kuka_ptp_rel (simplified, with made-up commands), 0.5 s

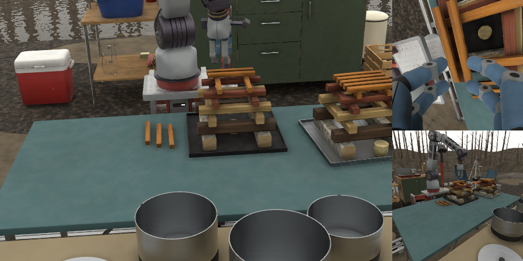R joints -17 7 117 10 74 26, 622 143 262, -33 8 -94, 91 -22 -34, 24, tips 18 -20 146, 18 20 146, -18 19 146, -18 -20 146. Torso joints 357. Base. Camera 2271 8 820, -90 2 -44, 5 100 -4

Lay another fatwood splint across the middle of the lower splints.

PTP_REL {A1 9.97, A2 -2.94, A3 6.81, A4 -0.12, A5 -9.81, A6 8.08}
GRIP(24.1)
